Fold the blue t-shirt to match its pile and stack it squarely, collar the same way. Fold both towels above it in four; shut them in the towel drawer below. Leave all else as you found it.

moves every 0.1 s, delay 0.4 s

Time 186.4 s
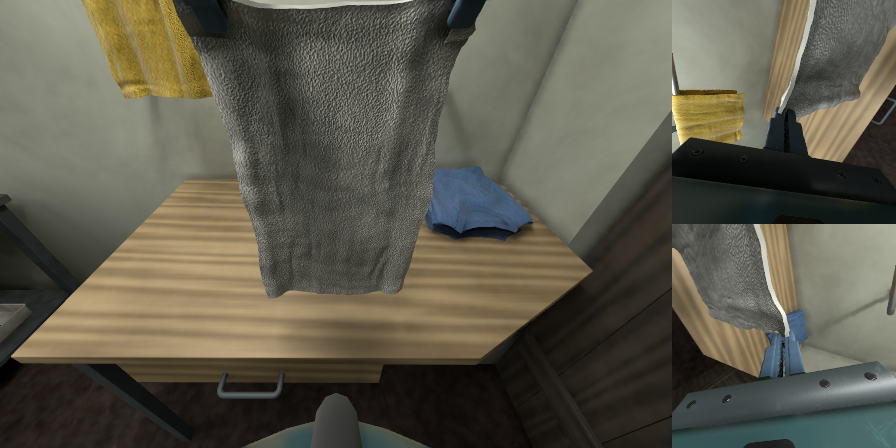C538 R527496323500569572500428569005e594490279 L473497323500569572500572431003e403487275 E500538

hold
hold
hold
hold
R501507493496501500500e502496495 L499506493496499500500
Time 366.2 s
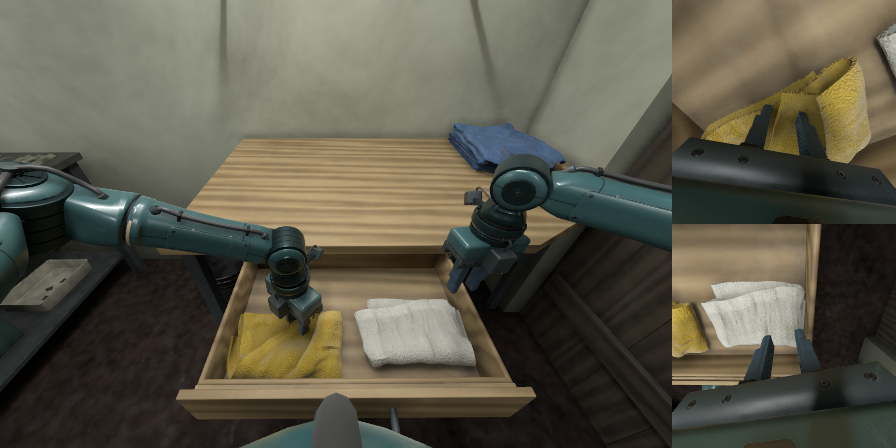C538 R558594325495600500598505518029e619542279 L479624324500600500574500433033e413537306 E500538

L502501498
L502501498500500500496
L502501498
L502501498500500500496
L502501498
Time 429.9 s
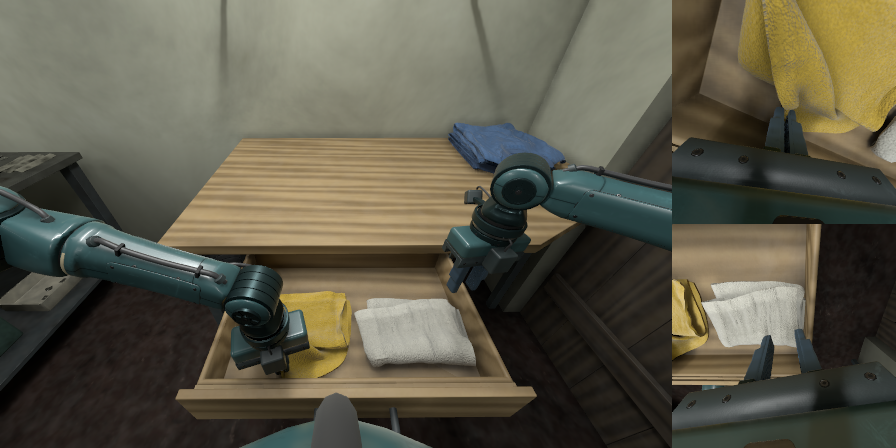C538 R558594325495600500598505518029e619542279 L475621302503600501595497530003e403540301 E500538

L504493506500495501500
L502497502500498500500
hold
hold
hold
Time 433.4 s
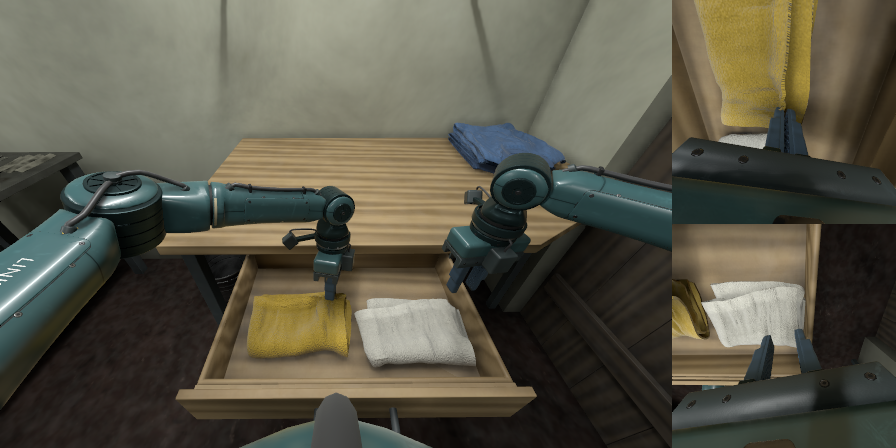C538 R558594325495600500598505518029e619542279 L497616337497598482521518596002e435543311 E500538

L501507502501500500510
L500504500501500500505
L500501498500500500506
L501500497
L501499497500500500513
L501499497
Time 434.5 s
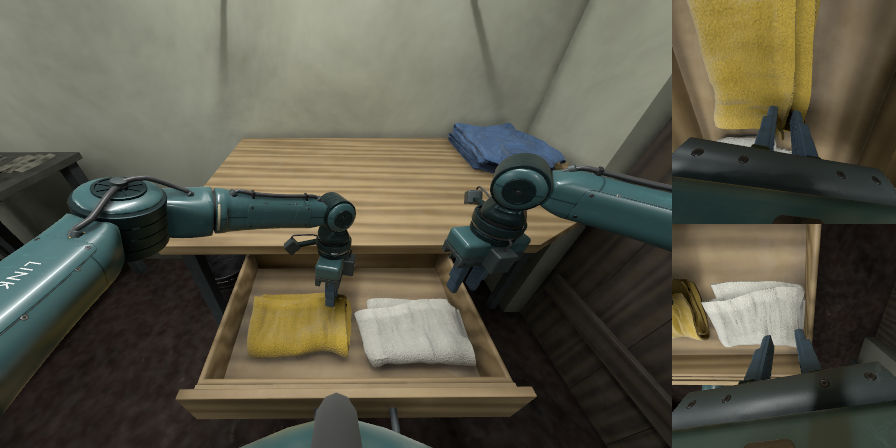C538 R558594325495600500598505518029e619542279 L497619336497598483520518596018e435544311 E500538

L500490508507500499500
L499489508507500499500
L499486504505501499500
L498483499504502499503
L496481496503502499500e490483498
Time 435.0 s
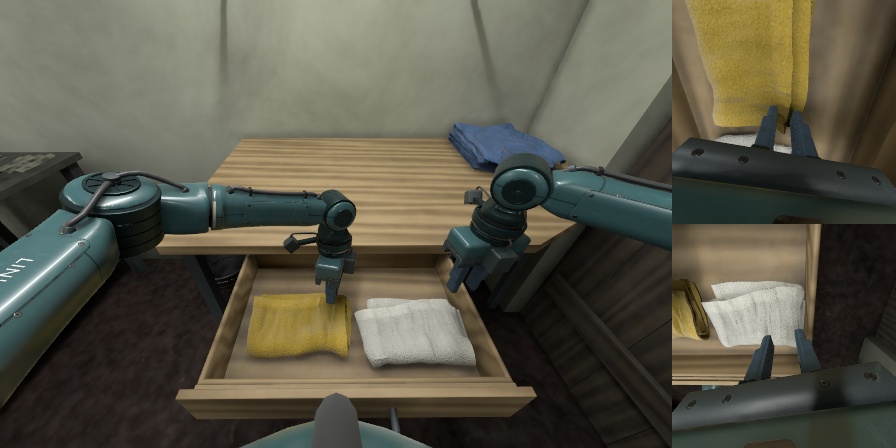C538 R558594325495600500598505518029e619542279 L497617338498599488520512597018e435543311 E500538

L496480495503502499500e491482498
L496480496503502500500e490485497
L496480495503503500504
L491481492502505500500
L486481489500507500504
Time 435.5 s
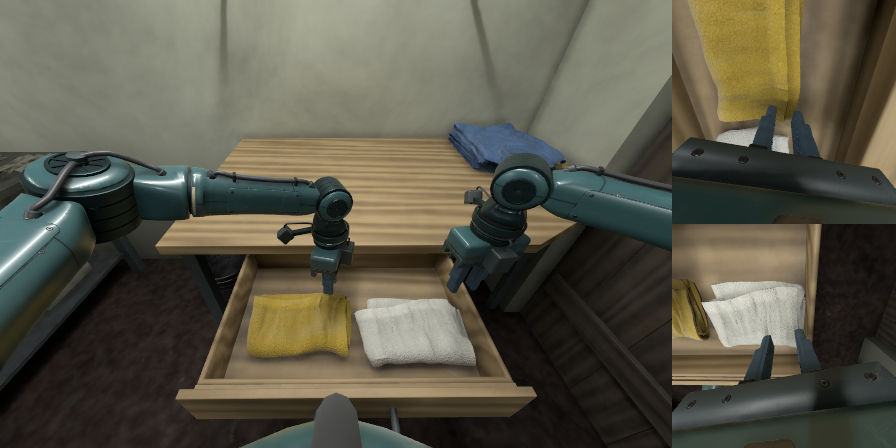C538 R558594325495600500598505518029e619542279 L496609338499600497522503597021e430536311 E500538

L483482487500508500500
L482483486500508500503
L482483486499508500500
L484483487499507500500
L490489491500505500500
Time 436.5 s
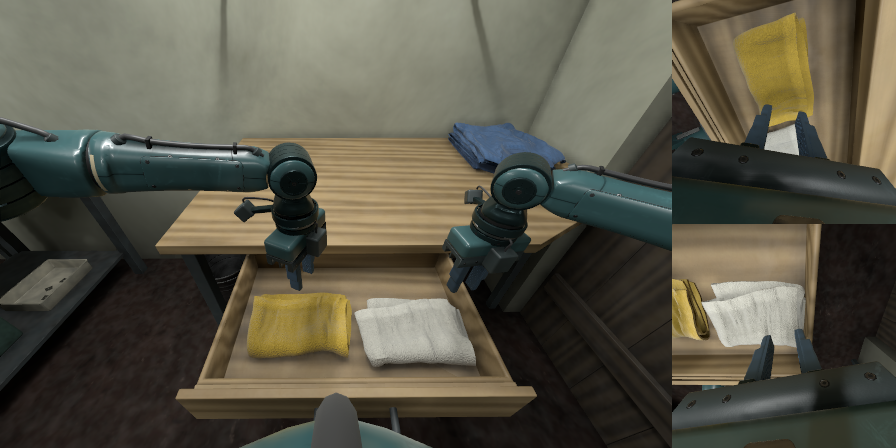C538 R558594325495600500598505518029e619542279 L484591328500600501542499591032e413525305 E500538

R482498478502483498500 L478492492501513500500
R483498478502483498500 L478492491501514501509
R483498479502483498500 L478491491501514501500e479493487
R483498479502483499500 L478491491501513500506
R483499479501483499500 L478492492500513500500
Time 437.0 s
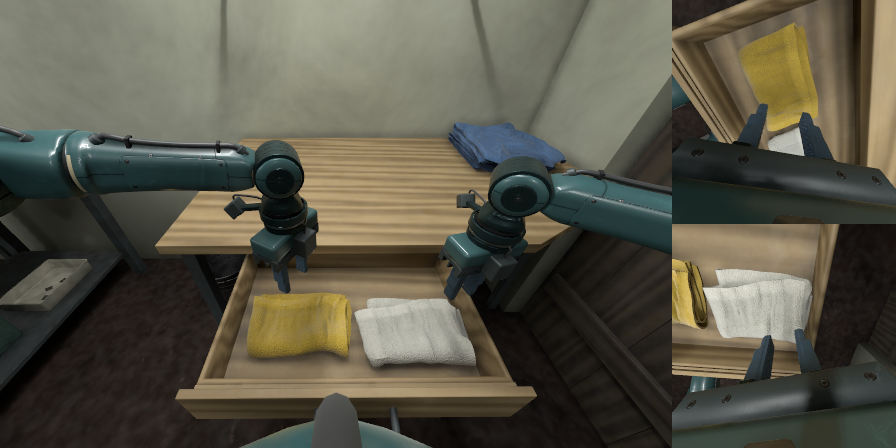C538 R554593320496600501595503531029e619542279 L479589326500600501551500586045e410525303 E500538

R483499478501483498500 L478492492500513501506
R483499478502483498500 L478491492501513501500
R483498479502484498500 L478491491501514500507
R483498479502484499500 L478492491500514500500
R483498479502483499500 L478492492500513501506
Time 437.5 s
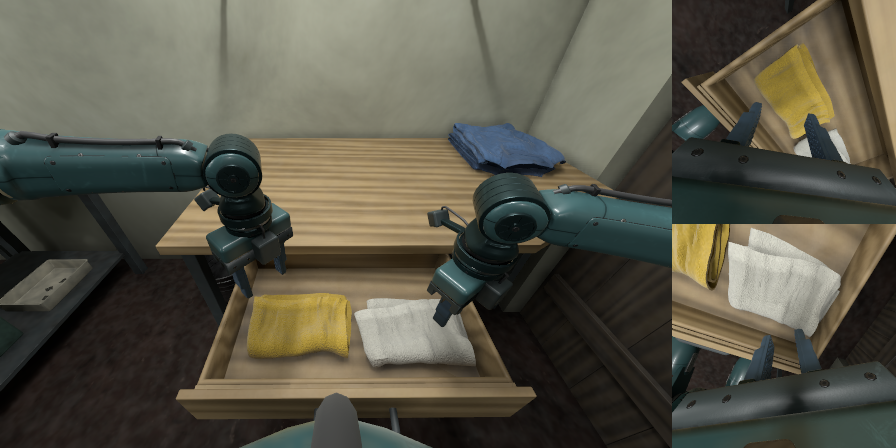C538 R545593309498600504581499559029e617542283 L467585321500600503570499571062e398523296 E500538

R483499479502483498500 L478492492501513501500
R482499479502483498500e481495518 L479492491501513500506
R480503480501484499500 L480493491501514501500
R479507482501486499500 L482494491500514501507
R479510482500486498500 L484495491500514501500
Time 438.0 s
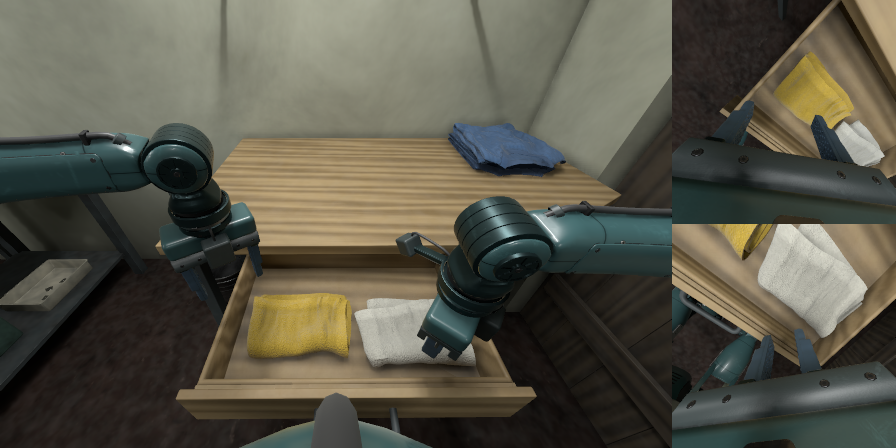C538 R535592297500600508559494580029e611541289 L456581317500600504586498552077e387524287 E500538

R478510482500486498500 L483496491501514501506
R478510482501486499500 L483496490501514501500
R478510482501486499500 L484495490501514501507
R478510482501486499500 L484495490500514502500
R478509483501486499500 L483495491500514502507
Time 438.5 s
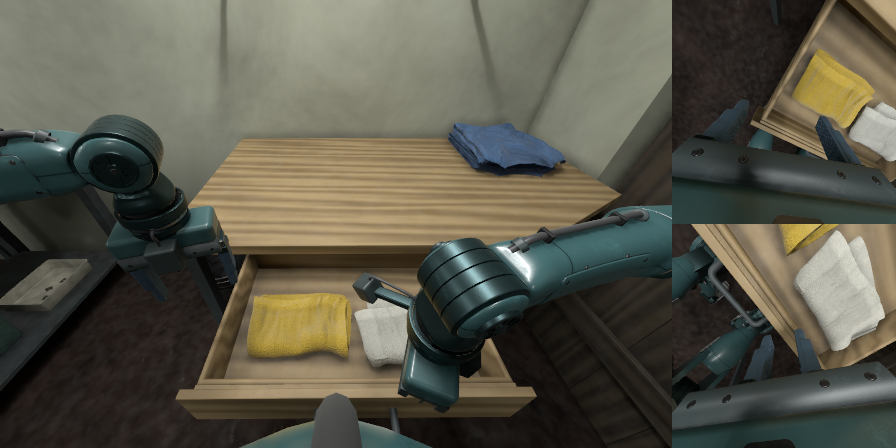C538 R525595287501600510534490593029e598541299 L446577312500600506596498528094e379525277 E500538

R478509483501486499500 L483495491501514501500
R480510483500487499500 L485496491501513500500
R487513490500492499500 L491498494500508500500
R495516497 L497499498
R499517500
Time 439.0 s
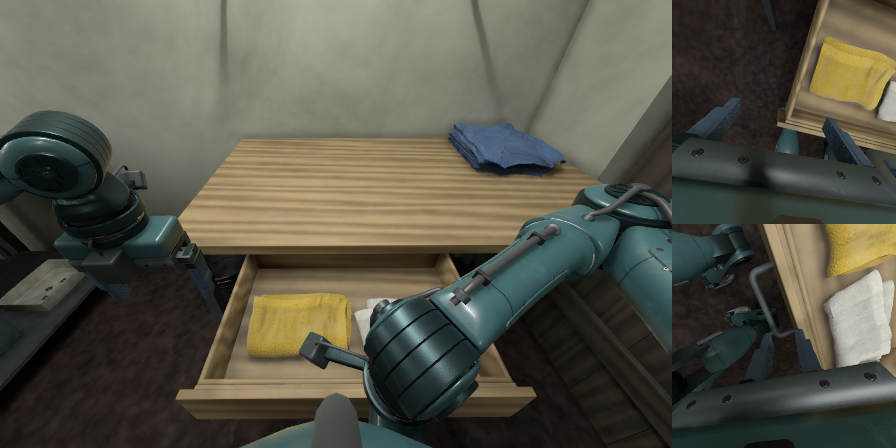C538 R513600278500599512509488599029e580545308 L437575307499600508600501502110e373528267 E500538

R500517500 L500500500
R500517500
R501516500
R500510500
R500504500
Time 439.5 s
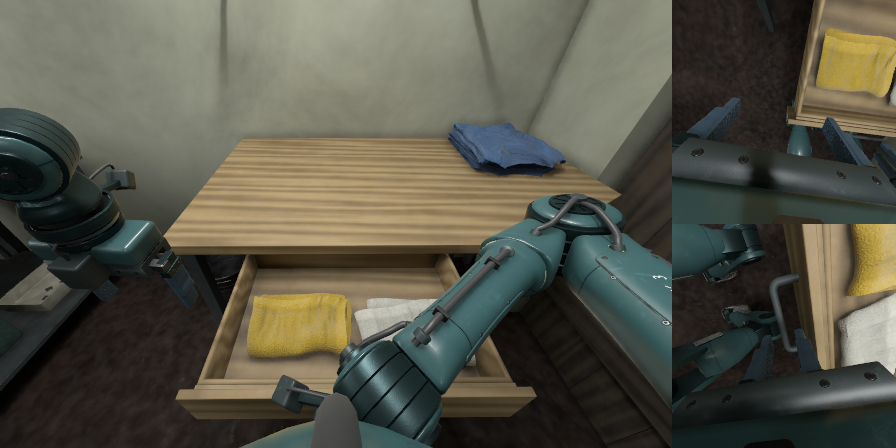C538 R508607274500599512499488599029e570549310 L434574305500600509600501492110e370529262 E500538

hold
hold
R500506501
R500512501500499500500
R500514501
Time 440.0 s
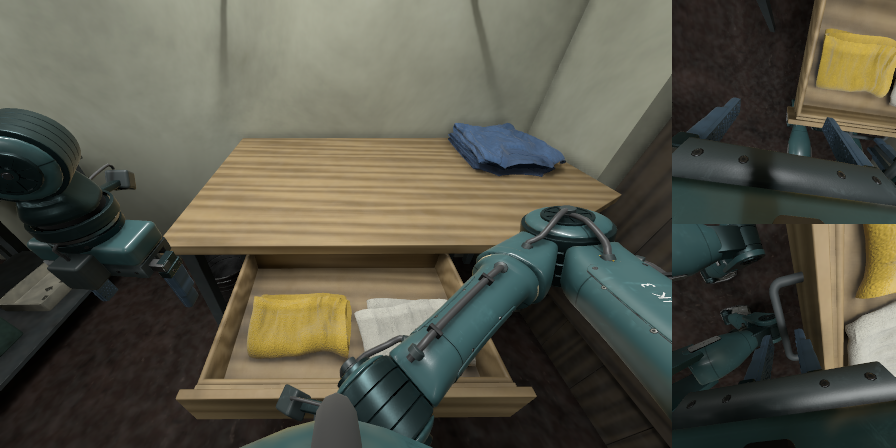C538 R508613275500599512500488599029e570553309 L434574305500600508600501492110e370529262 E500538

R500514501
R499514501500500501500
R500514501
R500509501
hold
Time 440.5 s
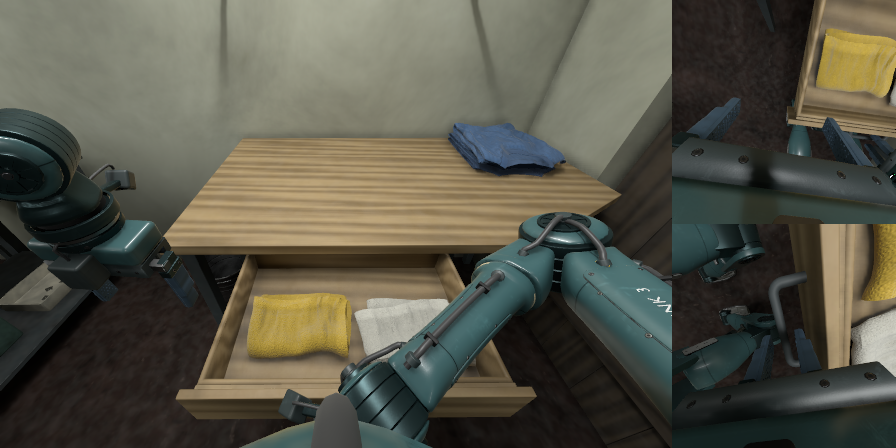C538 R508618275500599512499488599029e571555309 L434574305500600508600501493110e370529262 E500538

hold
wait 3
R499499501
hold
R500499500
hold
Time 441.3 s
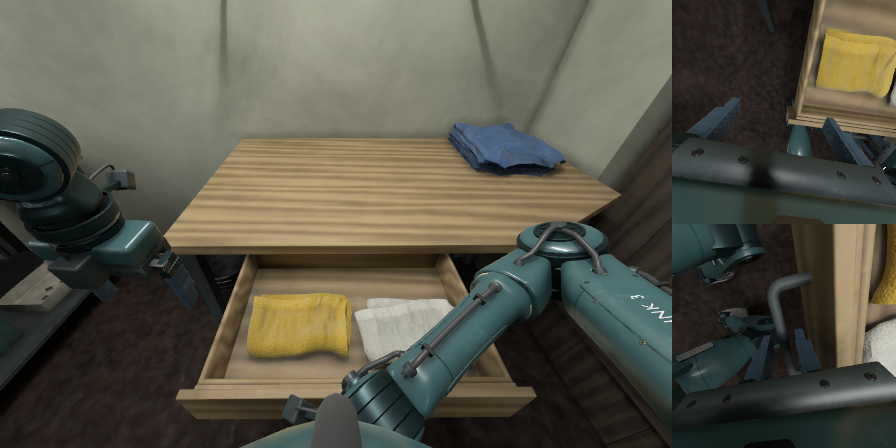C538 R508622275500599512499488599029e571558308 L434574305500600508600501492110e370529262 E500538

hold
R500500500500500500492
hold
hold
R500500500500500500492
hold
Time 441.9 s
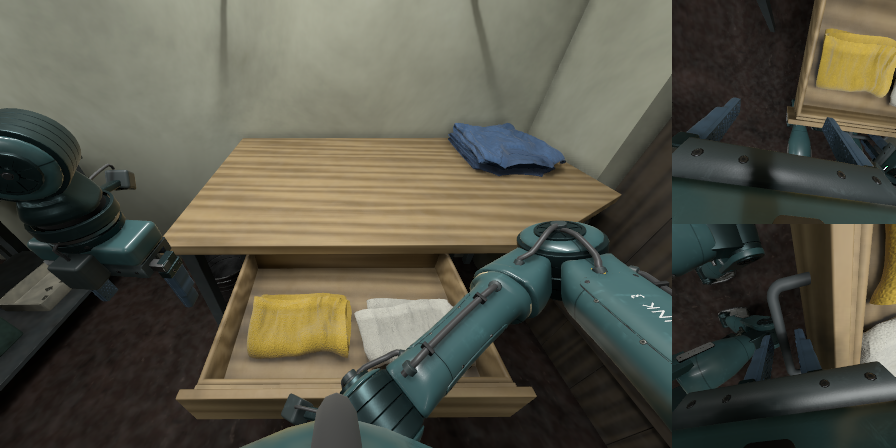C538 R508622275499599512499488599029e571558308 L434574305500600508600501492110e370529262 E500538

R500500500500500500495
hold
hold
hold
R500500500499500500495
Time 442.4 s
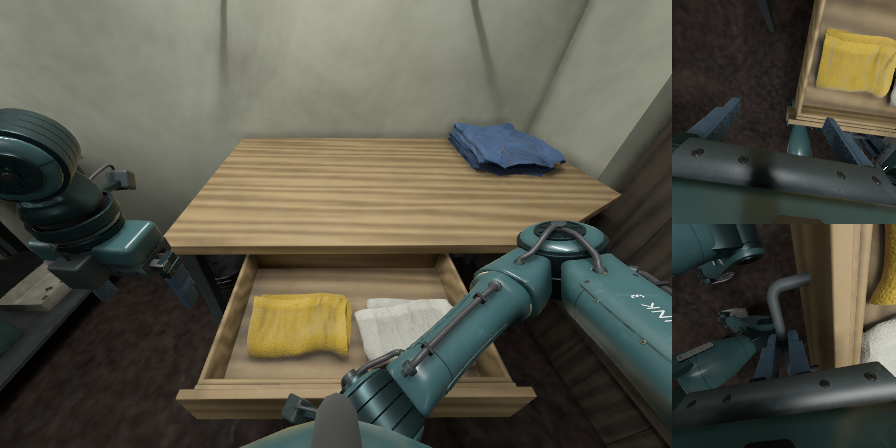C538 R508622276499599513499487599012e571558308 L434574305500600508600501493110e370529262 E500538

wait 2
R500501501501500500500
R500502503501501499500
R500502507502501499500
R500502511503501500500
R500502517504501500500
R500502521506501500500
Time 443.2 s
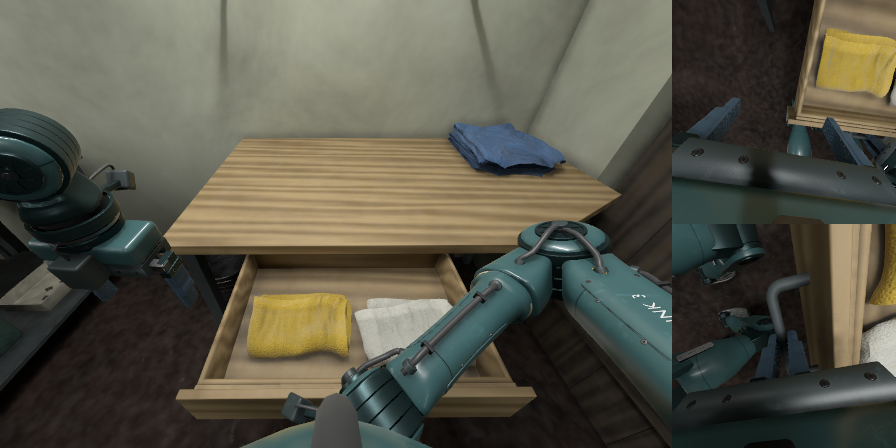C538 R508622276499599512499488599012e571558308 L434574305500600508600501493110e370529262 E500538

R500502524507501500500
R500502527507501500500
R500502530508501500500e503490501
R500502531509501500500
R500502532509501500500
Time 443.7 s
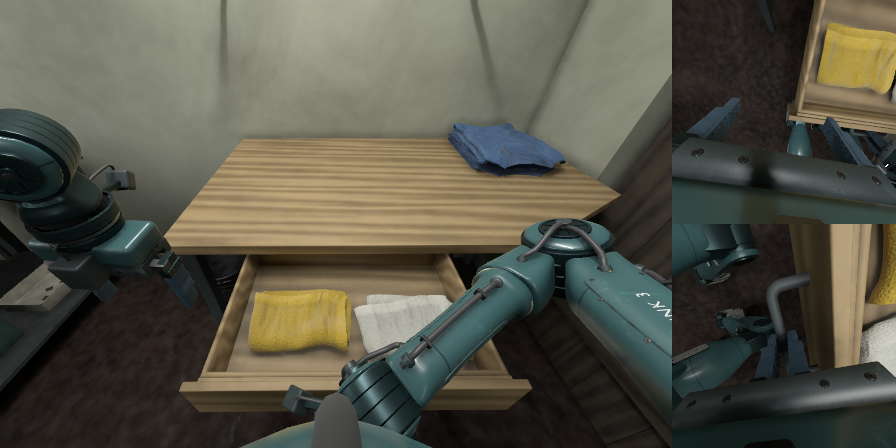C538 R508622279500599515499485599012e572557308 L434574305500600509600501492110e370529262 E500538

R500502533509501500500
R500502532509501500500
R500502532508501500500
R500501532508501500500
R499501533509501500500
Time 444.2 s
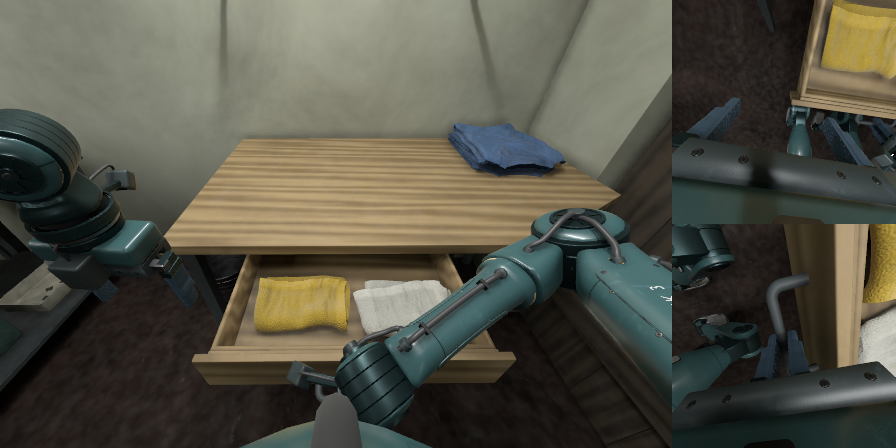C538 R508622291499597525499475597012e574553308 L434574305500600509600501493110e370529262 E500538

R499501533509501500500
R499501532509501500500
R499501532508501500500
R499501532508501500500
R499501532508501500500e501496501
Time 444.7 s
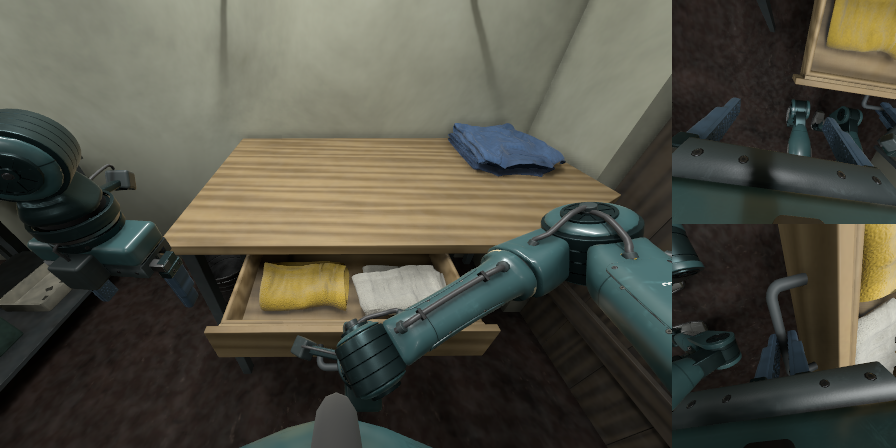C538 R508622304499593536499464593012e576551308 L434574305500600509600501493110e370529262 E500538

R499501532507501500500e500495501 Le501495499
R499501532e501494501
R499501531
R499501530
R499501531
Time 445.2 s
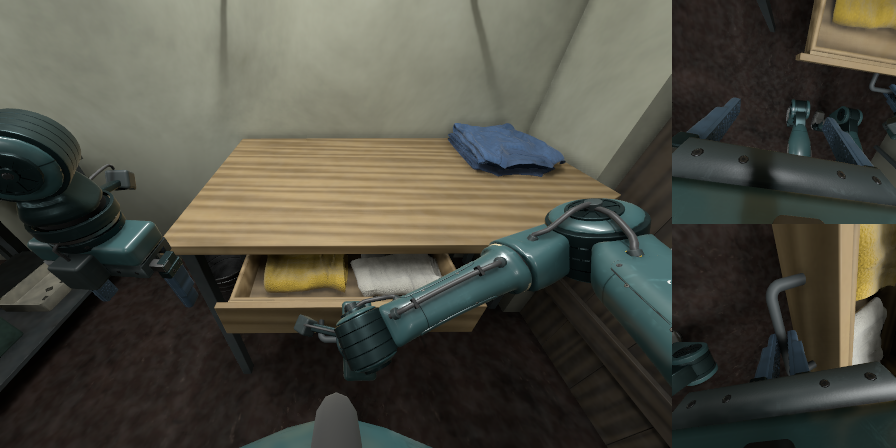C538 R508622317500588547499453588012e577549308 L434574305500600509600501493110e370529262 E500538

R499501531
R499501531
R498501528
R498501526
R498501523
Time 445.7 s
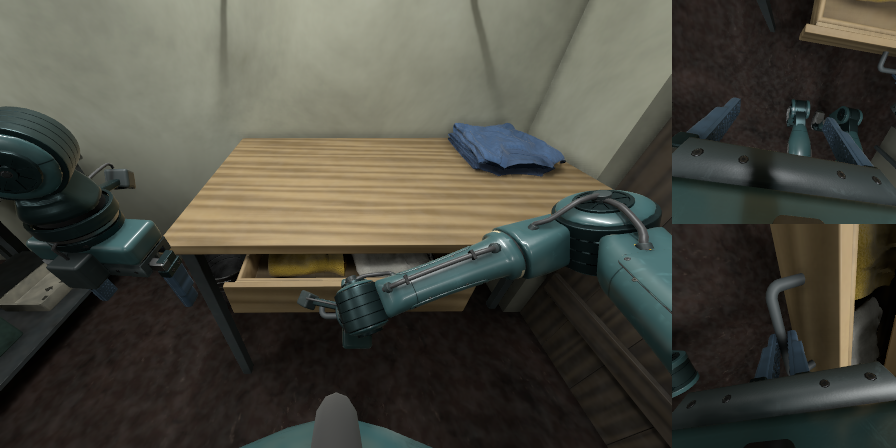C538 R508622329500587549499451587012e577547309 L434574305500600509600501493110e370528262 E500538

R499501522
R499501519
R498501516
R498501514
R498501512
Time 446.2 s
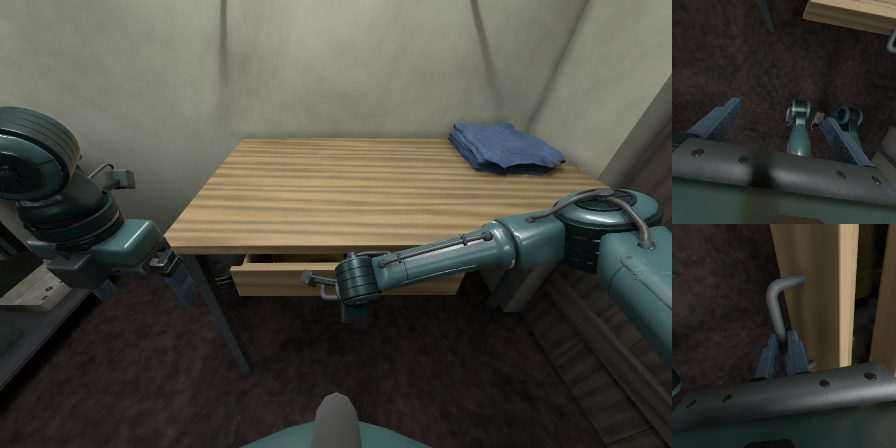C538 R508622340500587549499451587012e577546309 L434574305500600509600501493110e370528262 E500538

hold
hold
hold
R499501507
R499501508
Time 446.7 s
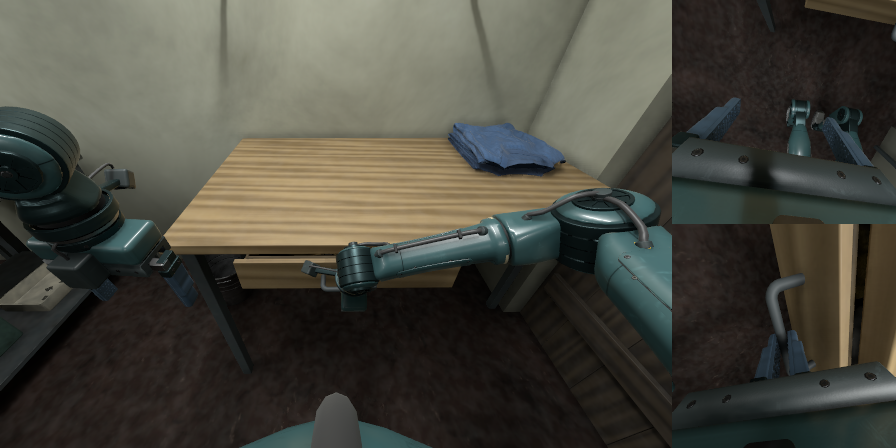C538 R508622346501587549499451587012e577547309 L434574305500600509600501493110e370528262 E500538

R499501510e497497501
R499501511
R499500511
R499500511
R499500511
R499500511
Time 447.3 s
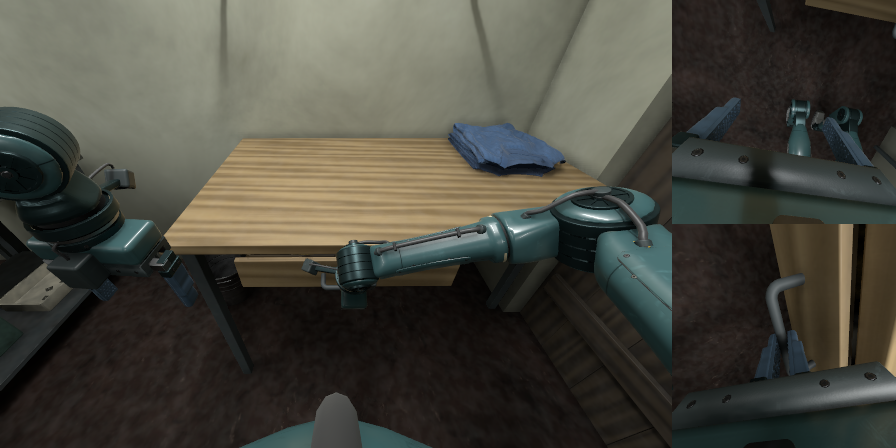C538 R508622347500587549499451587012e576546309 L434574305500600509600501493110e370528262 E500538

R499500511
R500500511
R500500510
R500500510
R500500510
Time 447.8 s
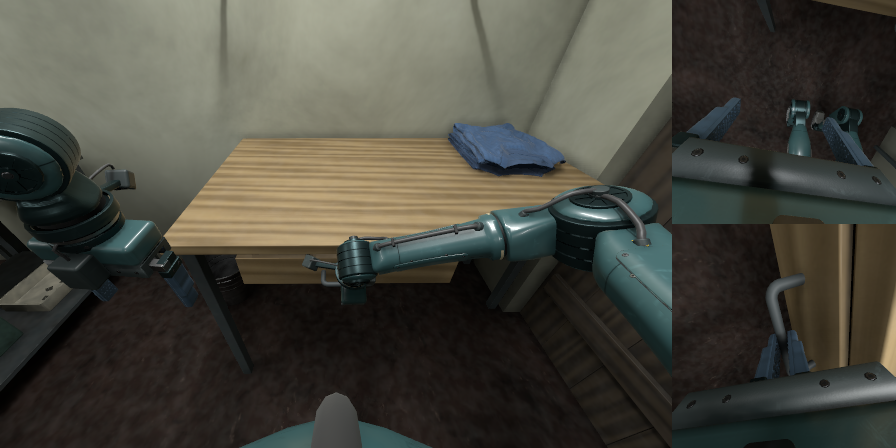C538 R508622350500587549499451587012e576546309 L434574305500600508600501493110e370528262 E500538

R500500510
R500500510
R499500510
R500500510
R500500512
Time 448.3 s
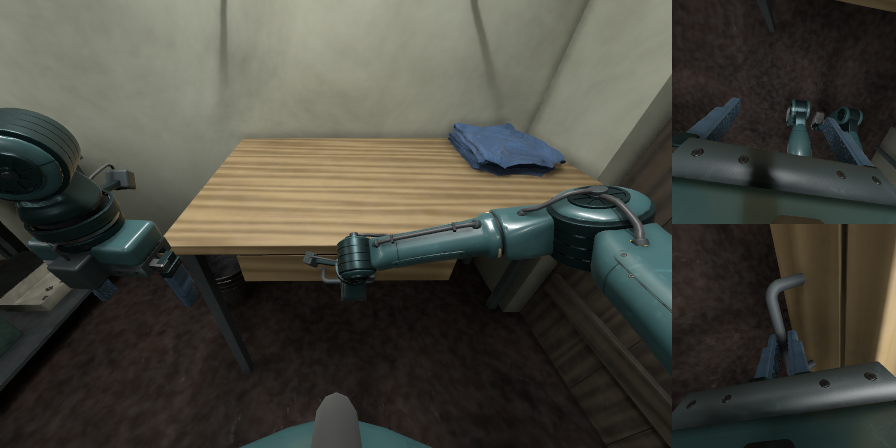C538 R508622352500587549499451587012e575546309 L434574305500600509600501493110e370528262 E500538

R500500513502500501500
R500501501501500500500
R500500501
hold
hold
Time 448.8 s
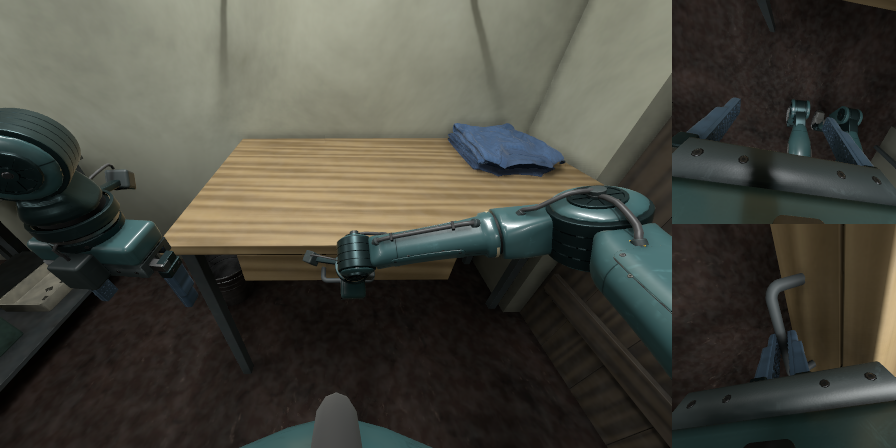C538 R508622352500588548499452588012e575546309 L434574305500600509600501493110e370528262 E500538

hold
hold
R499500501502500501510
R499499501502500501503
R500500501501500501515
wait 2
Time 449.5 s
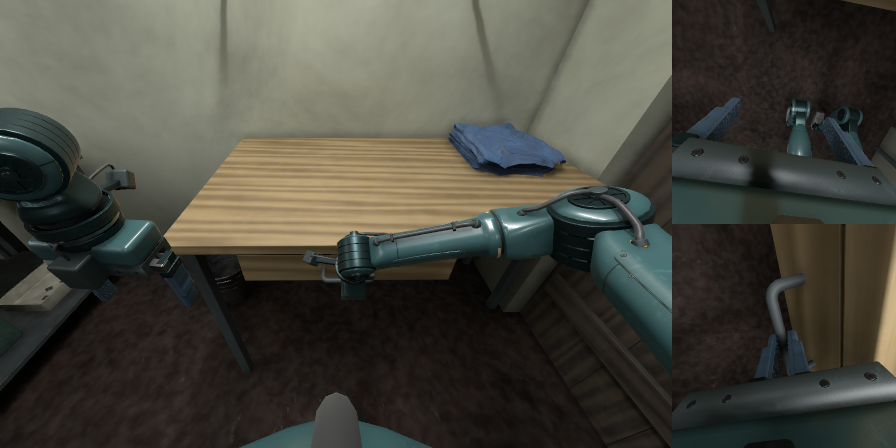C538 R508622352500588548499452588012e575546309 L434574305500600508600501493110e370528262 E500538

hold
R500498499
R500491495
R500484491
R501482490
R501482490
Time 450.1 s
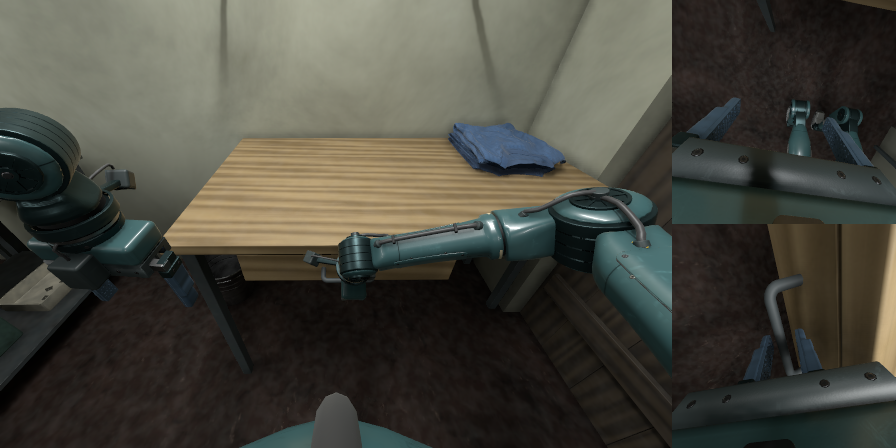C538 R508622352499587550500450587030e576546309 L434574305500600508600501493110e370528262 E500538

R500482490
R502481488500500499512
R511482481498500499500e513485496 Le500500500
R520482475497500500519e521483492
R524482472497500501500e528486488
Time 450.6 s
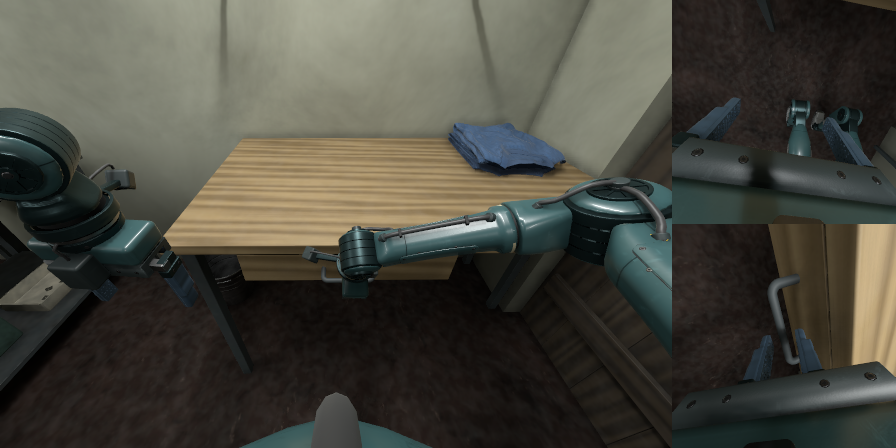C538 R508615348499587550500450587030e578543308 L434574305500600508600501493110e370528261 E500538

R525483473496501501513
R530483476495505501500
R534481480495508502510
R536482480494509503500
R536482481494509503510
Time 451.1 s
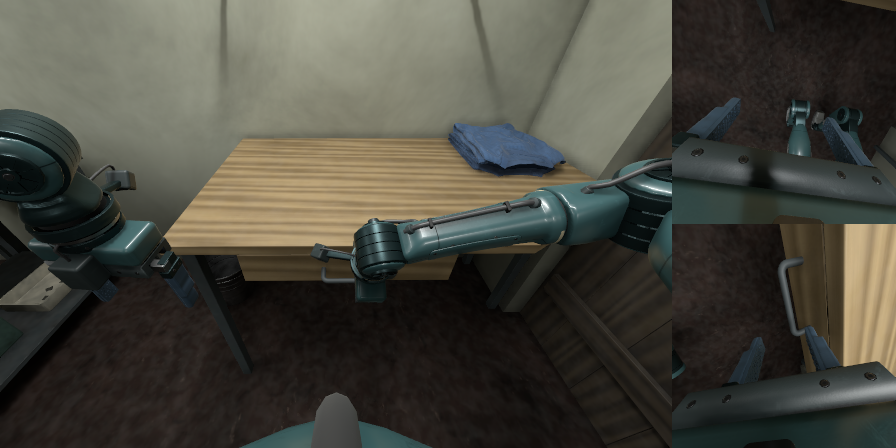C538 R515604338499588548500452588055e587535305 L434574305500600508600501493110e370528262 E500538

R536482481494510503500
R537482481494510503510e533492468
R536482481494509503500
R536482481494509502510
R536482481494510502500
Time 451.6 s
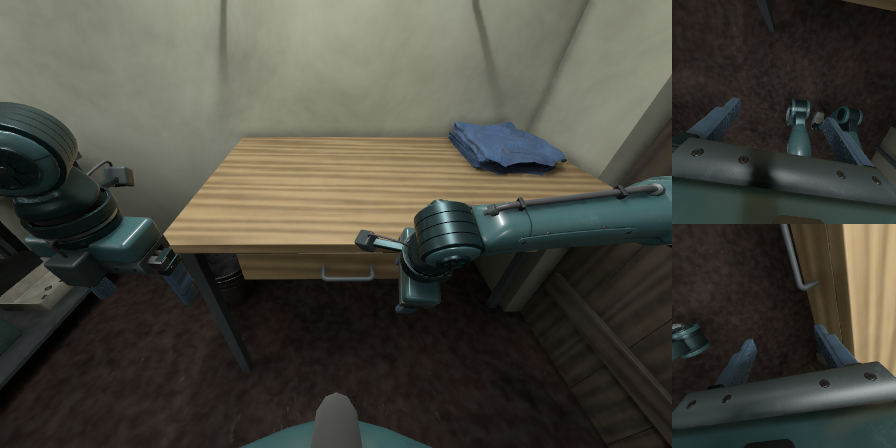C538 R532594326500592539513461591082e605530294 L434573305500600508600501493110e370528262 E500538

R536481481494510503509
R536482481495509503500
R532484483495508502500
R519490490497505501500
hold
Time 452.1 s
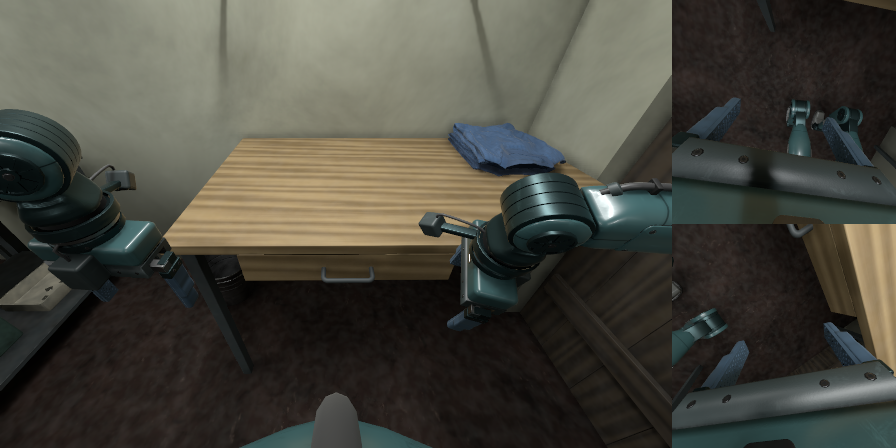C538 R551585315501596529531472591101e621529275 L434574305500600508600501493110e370528261 E500538

R501500500
hold
hold
hold
hold
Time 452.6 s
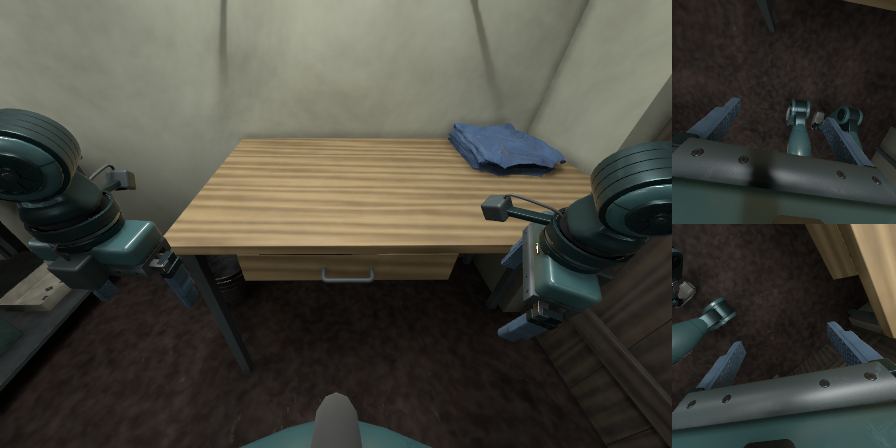C538 R564579309500597523542479588110e629531260 L434574305500600508600501493110e370528262 E500538

hold
hold
hold
hold
hold
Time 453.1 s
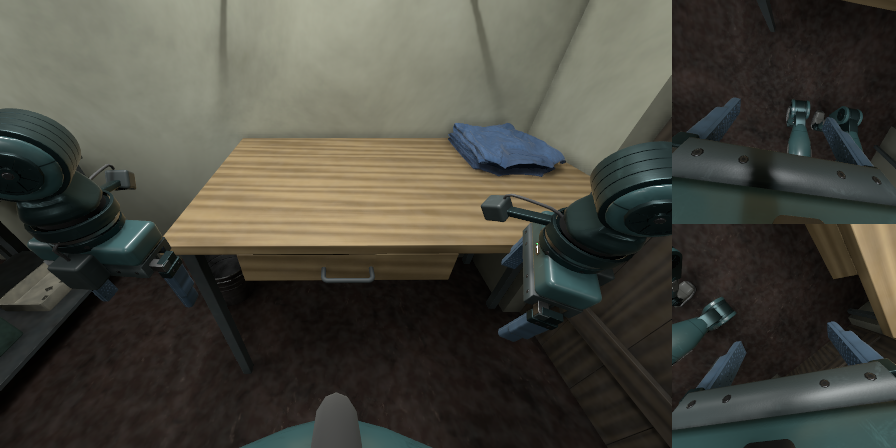C538 R564579309500597523542479588110e629531260 L434574305500600508600501493110e370528262 E500538

hold
hold
hold
hold
hold
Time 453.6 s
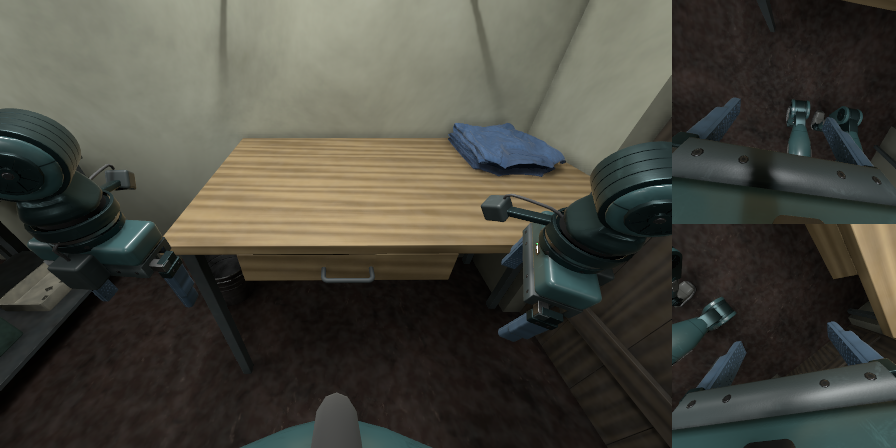C538 R564579309500597523542479588110e629531260 L434574305500600508600501493110e370528262 E500538

done
